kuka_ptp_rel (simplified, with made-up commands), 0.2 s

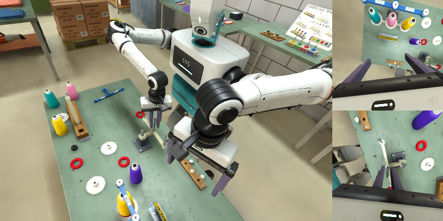R joints 106 4 -103 108 -79 76 31, 323 41 845, 3 -3 -100, 94 -35 3, 21. L joints -14 132 21 95 -49 88 -142, 409 390 1048, 0 0 -100, 34 -94 0, 128. Torso joints 275. Base. Camera 610 525 1499, -42 -58 -70, -84 53 6

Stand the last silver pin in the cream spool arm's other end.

R: PTP_REL {A1 0.89, A2 0.25, A3 1.00, A4 -0.01, A5 1.15, A6 0.84, A7 -0.28}
L: PTP_REL {A1 0.06, A2 -0.07, A3 -0.05, A4 0.10, A5 -0.05, A6 -0.04, A7 0.03}
